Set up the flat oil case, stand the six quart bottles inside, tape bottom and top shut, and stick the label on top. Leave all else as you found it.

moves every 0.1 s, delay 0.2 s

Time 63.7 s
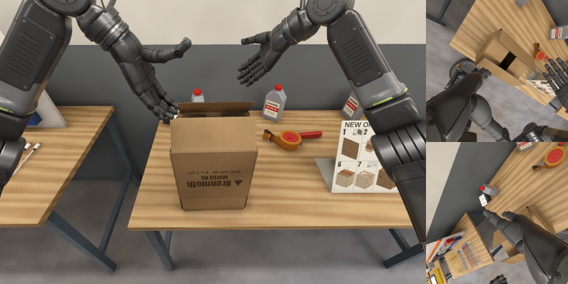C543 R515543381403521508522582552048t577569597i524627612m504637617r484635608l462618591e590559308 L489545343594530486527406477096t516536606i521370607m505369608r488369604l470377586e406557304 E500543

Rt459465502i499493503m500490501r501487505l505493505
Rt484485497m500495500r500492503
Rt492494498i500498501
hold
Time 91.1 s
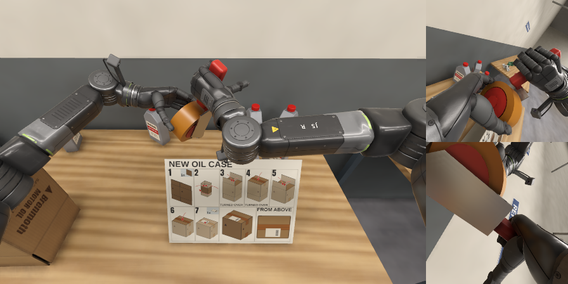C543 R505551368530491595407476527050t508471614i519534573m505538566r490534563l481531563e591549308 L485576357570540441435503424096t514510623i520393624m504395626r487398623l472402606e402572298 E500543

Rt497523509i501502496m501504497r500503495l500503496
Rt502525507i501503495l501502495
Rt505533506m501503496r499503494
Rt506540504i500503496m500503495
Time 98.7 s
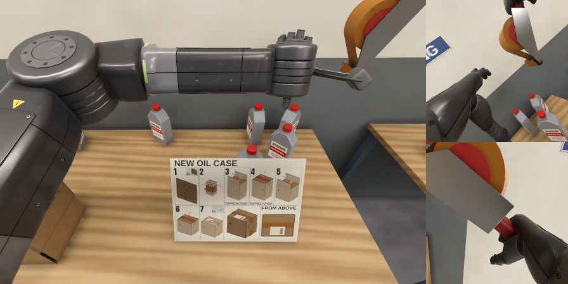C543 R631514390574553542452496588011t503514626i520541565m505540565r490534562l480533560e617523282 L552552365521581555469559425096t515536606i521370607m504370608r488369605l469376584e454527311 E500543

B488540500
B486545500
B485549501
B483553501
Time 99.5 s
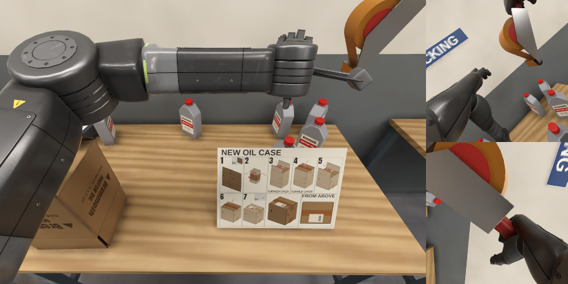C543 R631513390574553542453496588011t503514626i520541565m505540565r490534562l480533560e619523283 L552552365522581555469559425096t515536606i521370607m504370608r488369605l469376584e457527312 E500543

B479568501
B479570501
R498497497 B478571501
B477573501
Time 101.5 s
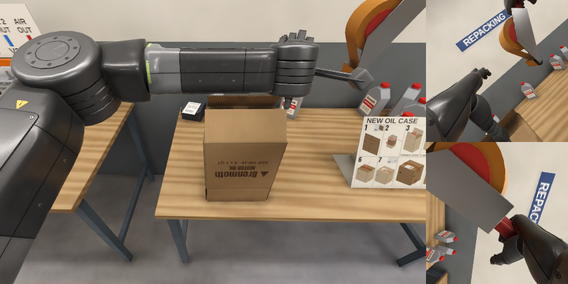C543 R632514390574553542453496588011t503514626i520541565m505540565r490534562l480533560e620523282 L553552365522581555469559425096t515536606i521370607m504370608r488369605l469376584e458527312 E500543

B489534501
B492528501
B493523500
B495518500
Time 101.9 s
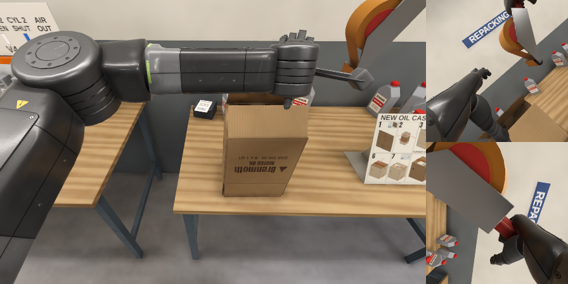C543 R632513390574553542453496588011t503514626i520541565m505540565r490534562l480533560e619523282 L553552365522581555469559425096t515536606i521370607m504370608r488369605l469376584e457527312 E500543

B496513500
B498507500
B501496500
B504487500
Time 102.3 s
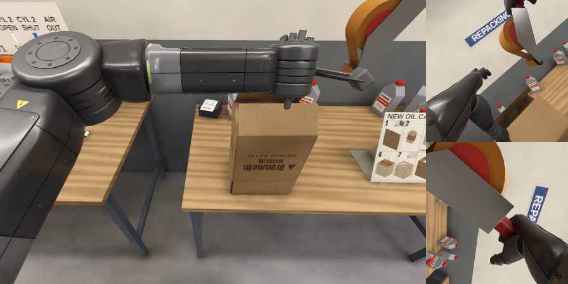C543 R632514390574553542453496588011t503514626i520541565m505540565r490534562l480533560e618523282 L553552365522581555469559425096t515536606i521370607m504370608r488369605l469376584e456527311 E500543

B504487500
hold
hold
hold
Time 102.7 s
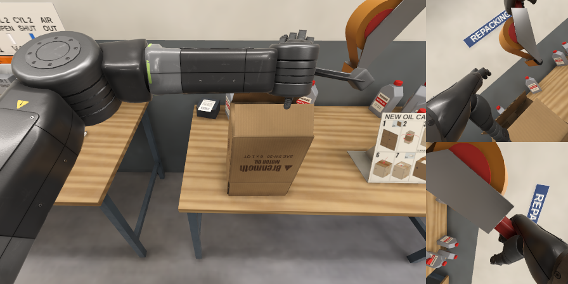C543 R632514390574553542453496588011t503514626i520541565m505540565r490534562l480533560e616523282 L553552365521581555469559425096t515536606i521370607m504370608r488369605l469376584e454527311 E500543

hold
hold
hold
hold
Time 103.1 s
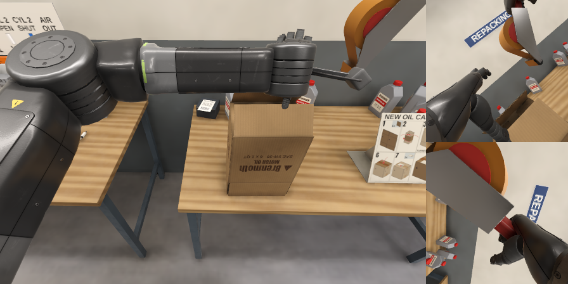C543 R630512390574552542452496588011t503514626i520541565m505540565r490534562l480533560e618523282 L552552365522581555470559425096t515536606i521370607m504370608r488369605l469376584e455527311 E500543

hold
hold
R495496497 L496498498
hold
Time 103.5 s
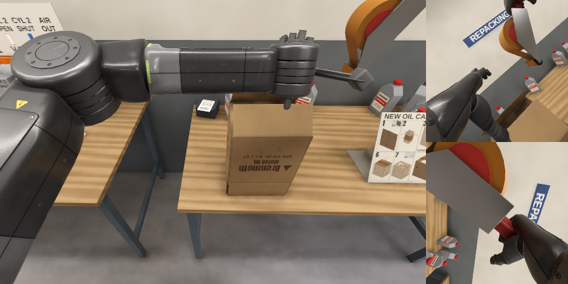C543 R632514390574553542453496588011t503514626i520541565m505540565r490534562l480533560e616523282 L553552365521581554469559425096t515536606i521370607m504370608r488369605l469376584e454527311 E500543

hold
hold
hold
hold
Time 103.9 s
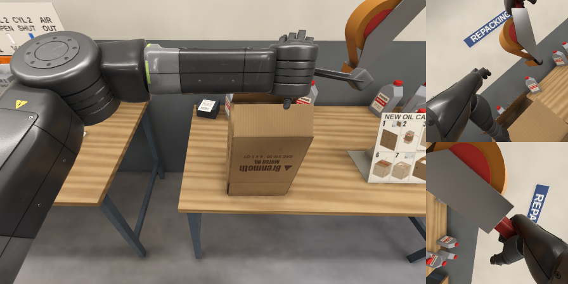C543 R631514390574553542453496588011t503514626i520541565m505540565r490534562l480533560e617523282 L553552365522581555469559425096t515536606i521370607m504370608r488369605l469376584e455527311 E500543

L498498498
hold
hold
R497496497 L498501501
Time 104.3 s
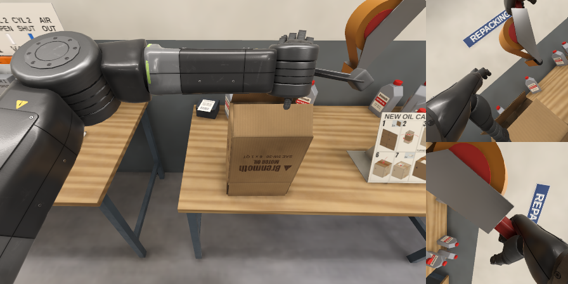C543 R631514390574553542453496588011t503514626i520541565m505540565r490534562l480533560e617523282 L553552365522581555469559425096t515536606i521370607m504370608r488369605l469376584e455527311 E500543

R495495497500501501500 L498504504500501500500
R493494495 L497508509
R490493495500502501500 L497510512500502499500
R491493495 L497509511
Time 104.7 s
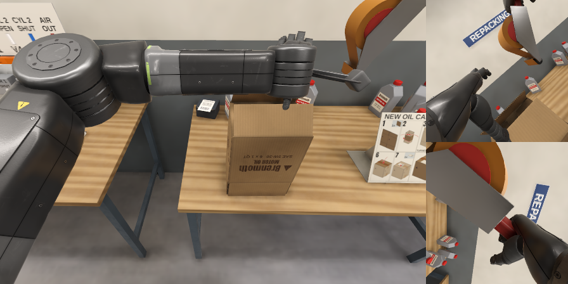C543 R631513390574552542453496588011t503514626i520541565m505540565r490534562l480533560e617523282 L553553366522581554469559425096t515536606i521370607m504370608r488369605l469376584e455528311 E500543

R492494496499501501500 L497507507500502499500
L497503503
hold
R499498497
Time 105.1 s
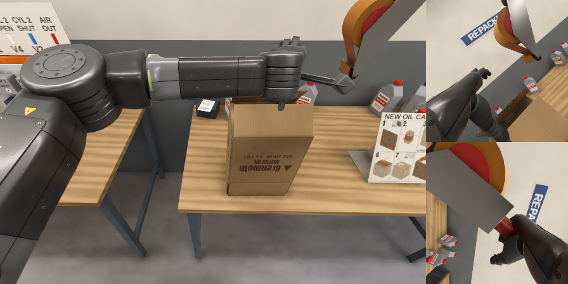C543 R628512389575552541454497589011t503514626i520541565m505540565r490534562l480533560e616522282 L552557371524581554468559426096t515536606i521370607m504370608r488369605l469376584e454531312 E500543

hold
hold
Lt505497503i501499500l500500501
Lt533476511i502496498m501497500r500499500
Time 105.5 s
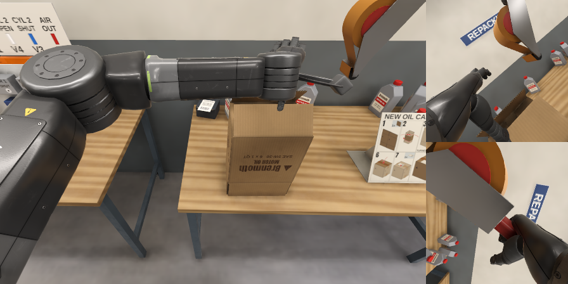C543 R629512389575552540454497589011t503514626i520541565m505540565r490534562l480533560e616522282 L552557371524581554467559426096t515536606i521370607m504370608r488369605l469376584e453532312 E500543

Lt559443505i504491494m501490500r498497499l499500501
L499498499t560413486i505489492m501481496r497491497l495501501
Lt526399465i504493495m500482494r496491496l493501501
Lt486414460i502496496m500492497r497491495l493502501
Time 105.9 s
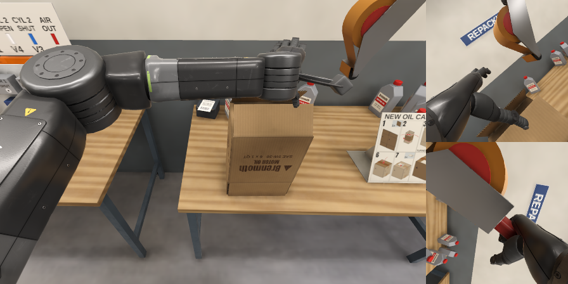C543 R629512389575552540454497589011t503514626i520541565m505540565r490534562l480533560e616522282 L552557371524581554467559426096t563499615i524363603m504361608r486367604l468376584e453532312 E500543

Lt473450476m500498499
Lt480481494m500499499r499498498l498501500
Lt488495501r499500499l498497496
L498503499501500500500t492497501
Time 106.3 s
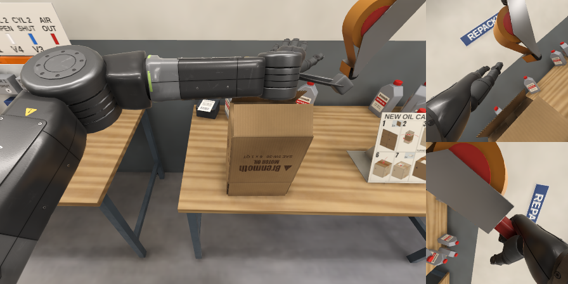C543 R629512389575552540454497589011t503514626i520541565m505540565r490534562l480533560e616522282 L552557371524581554467559426033t565401574i527357597m504348603r483355598l462380589e453532312 E500543

R498498497498502502500 L499511499503500499500t495497499l499497496e502519504
R499499497497504503500 L500525501505499498500t499499499e501531505
R499500497495506505500 L501540503508499496500e502548506
R498501497493506505500 L501550505509500496500t499500500e504558504
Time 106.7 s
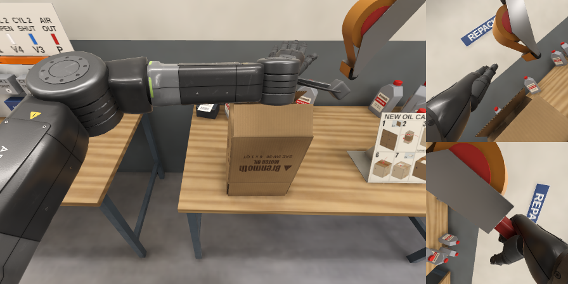C543 R629512389576553539456497590011t503514626i520541565m505540565r490534562l480533560e616522282 L552560371524580555468560427030t556396575i527357597m504347602r482356597l461379588e453534313 E500543

R496500497493506505500 L501553507510500496500e504567500
R491499497494505503500 L500549510508500497500e507557497
R485496496497504501500 L500541514505499498500e509538495
R478494496498502499500 L499532517
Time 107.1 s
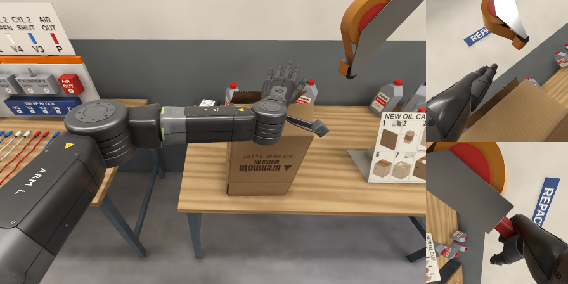C543 R629513388576559529463503593011t503514626i520541565m505540565r490534562l480533560e612520285 L553578374528572564471570434030t556396574i527357597m504347602r482355597l461380589e454554314 E500543

R475493496499501497500 L499526518
R470494498500500497500 L498523513499500500500e508521495
R465493498500500496500 L498519504497500501500e505520495
R460493498500500496500 L497517495495500502500t499499500
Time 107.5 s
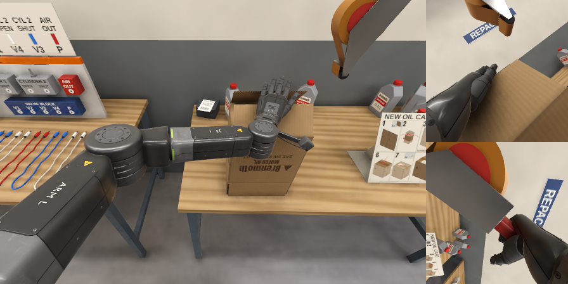C543 R621512387579556525465506594011t503514626i520541565m505540565r490534562l480533560e609518286 L554591381528570566473572436030t555396574i527357597m504347602r482355597l461380589e456566313 E500543

R457492497500500495500 L496516488493500503500l499498497
R453494498500500495500 L496516484492500503500t500500501
R450495498499500495500e479490510 L496516483490500504500l499499497
R446498499499500494500e476490511 L496516484489500504500t501501500
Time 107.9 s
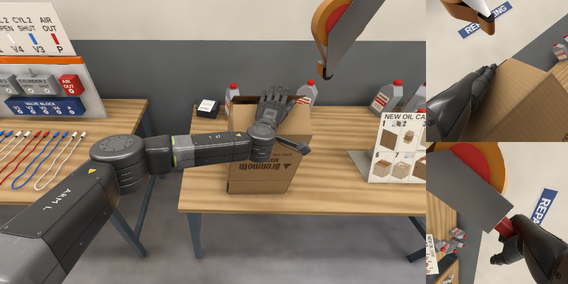C543 R607510387583550526466508594011t503514626i520541565m505540565r490534562l480533560e606516289 L553597379526574562471567432029t554395574i527357597m504347602r482355597l461378586e457571312 E500543

R441500498500500494500e473490512 L496515484489500504500l499500498
R438503498500500493500e469493515 L495515485489500503500l499500498
R436504498500500493500e465494515 L496515486488500503500l499500498
R436505498500500493500e461494516 L496514488489500503500l499503502
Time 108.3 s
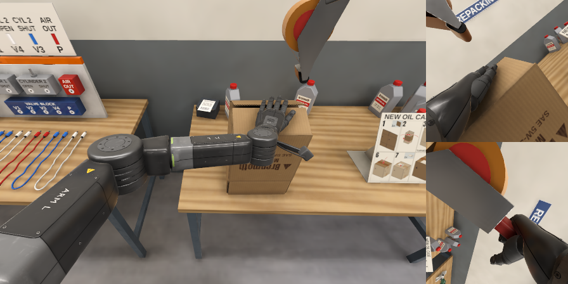C543 R587510387587541526467512594011t503514626i520541565m505540565r490534562l480533560e597512293 L552603373521582552467557424030t555396574i527357597m504347602r482355597l461376585e456571312 E500543

R436506498500500493500e458496515 L497512491491500503500l498501499
R437507497500501493500e454497514 L497510493493500502500l498503501
R438508497499501492500e451500513 L498509495494499501500i500502502l498499496
R438509497499500492500e449502512 L498508496494499501500l499500497
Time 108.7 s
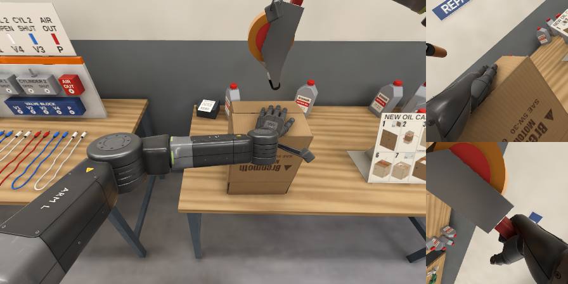C543 R563512387591531526468515594011t503514626i520541565m505540565r490534562l480533560e583510299 L552607369518589543464547419031t556396574i527355595m504346602r482355597l460377585e456570312 E500543

R438510498500500492500e447505510 L498508497495499502500i499503504r500500501l500499496
R439514498500500493500e446508507 L497507498496500502500t500501502r500500501l501500501
R441518498500500493500e446516508 L497507498m500503503r500502502l501500503
R443521498500499493500e448527509 L497506498497500501500i500504505r500502502l501501503
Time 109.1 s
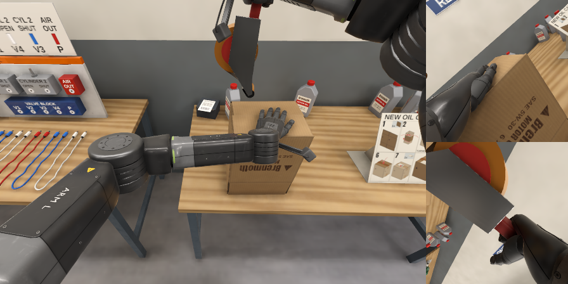C543 R540516386595520525471519594011t503514626i520541565m505540565r490534562l480533560e564510304 L552609368517590539464543417031t555395573i527355595m505345600r482354595l459377581e457570312 E500543

R444524499500499493500e446534508 Lt500501503m499503504r500502503l501501502
R448527499500500493500e447536503 Lm499503504
R454530498500500494500e451534500 L498505499t500501503i499504505m499504505l500500501
R464536498500500494500e462534499 Lt501502502m499503504
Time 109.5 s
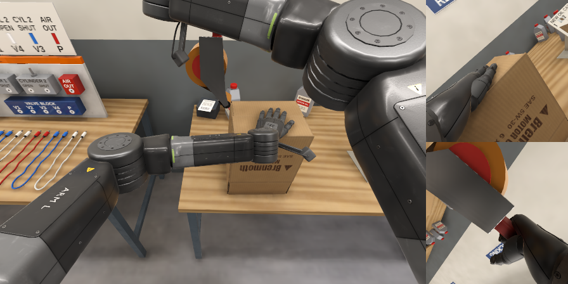C543 R519524386596510526473522594011t504514626i520541565m505540565r490534562l480533560e544519307 L552609368517591538464542417031t556396574i527355596m505345600r482353596l460377584e457570312 E500543

R475541498500500494500e474534500 Lt502502502i499504504m499504504
R485544499500500495500e484534502 Li499505505m499503503r500502502l500500499
R490545499500499495500e490535503 L499506499497499502500i499504504m499502502l500499498
R492539499500499496500e490530502 Lm499504504l500500499
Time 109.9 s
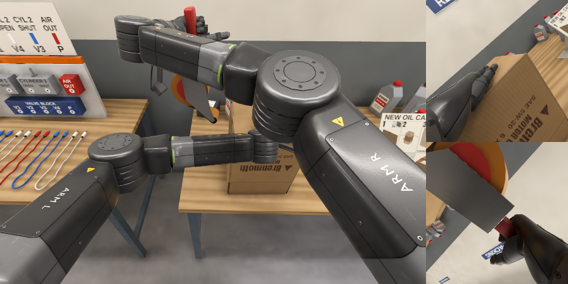C543 R506539386597501525476524594011t504514626i520541565m505540565r490534562l480533560e529532307 L552609368517591539464542417031t556396575i527356596m505346601r482354597l460377585e458570312 E500543

R494529499500499497500e492522500 Lr500502501l500500501
R497515499500500499500e493510498 Lt501501502m499505505r500503502e501497499
R499508499e496504499 Li499504504r500503503
Lm498505506r500502502
